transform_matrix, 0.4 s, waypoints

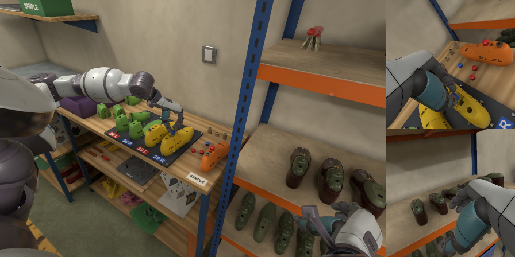R 689 -281 1082, 39 58 -72, 90 -38 19, 80, tips 21 8 153, 30 108 155, 6 108 154. L 622 356 985, 0 1 -100, -99 11 0, 9, tips 21 -43 154, 30 -71 155, 6 -74 155. Base. Camera 268 -335 1514, 47 68 -57, 84 -54 4
right matrix: 0.160 0.905 0.395 0.689 0.724 -0.379 0.577 -0.281 0.672 0.193 -0.715 1.082; gripper: 0.080; thumb: 0.021 0.008 0.153; index: 0.030 0.108 0.155; middle: 0.006 0.108 0.154
left matrix: -0.110 -0.994 0.000 0.622 -0.994 0.110 0.008 0.356 -0.008 0.001 -1.000 0.985; gripper: 0.009; thumb: 0.021 -0.043 0.154; index: 0.030 -0.071 0.155; middle: 0.006 -0.074 0.155
base: 0.000 0.000 0.000

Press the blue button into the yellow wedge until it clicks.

right matrix: 0.160 0.905 0.394 0.689 0.724 -0.379 0.577 -0.280 0.671 0.193 -0.715 1.082; thumb: 0.022 0.008 0.153
left matrix: -0.124 -0.992 0.006 0.622 -0.992 0.124 0.007 0.356 -0.008 -0.005 -1.000 0.981; gripper: 0.000; thumb: 0.021 -0.051 0.153; index: 0.030 -0.065 0.154; middle: 0.006 -0.066 0.155
